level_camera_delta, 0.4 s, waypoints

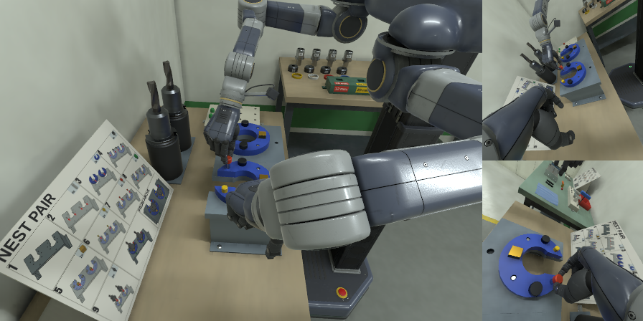R -24 465 572, 1 100 2, -38 2 -92, 7, tips 16 30 124, 16 59 125, 6 45 63, -10 43 56, -22 42 51. L 46 365 258, 0 100 0, 29 0 -96, 34, tips 15 -13 124, 15 -80 125, 6 -44 74, -10 -40 66, -21 -39 59. Base. Camera 656, 2 64 77, 100 -3 0

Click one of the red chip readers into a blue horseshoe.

R500513500500500500493t504536483i507465481m500500501r500500500l501499501 L500500500500500500499t500500500i500500500m500500499r500500499l500500499 B500500500
